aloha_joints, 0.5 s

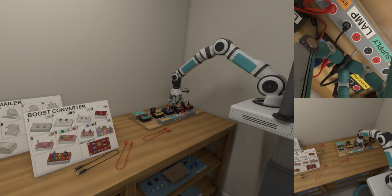R joints -6 51 80 -12 48 -69, 704 29 135, 6 -15 -99, 12 98 -14, 10, tips 0 -13 133, 102 -33 138, 8 11 133, -7 11 132, -102 -33 137. Torso joints 814. Base. Camera -198 1065 570, 75 -59 -28, -61 -79 4
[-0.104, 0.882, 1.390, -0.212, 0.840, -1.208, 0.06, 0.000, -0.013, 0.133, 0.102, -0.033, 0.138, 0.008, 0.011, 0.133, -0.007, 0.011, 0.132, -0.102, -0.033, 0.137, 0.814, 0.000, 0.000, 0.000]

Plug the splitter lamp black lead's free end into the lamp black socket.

[-0.087, 1.112, 1.164, -0.230, 0.835, -1.017, 0.00, 0.000, -0.011, 0.131, 0.102, -0.033, 0.138, 0.007, 0.009, 0.131, -0.007, 0.010, 0.131, -0.102, -0.033, 0.138, 0.814, 0.000, 0.000, 0.000]
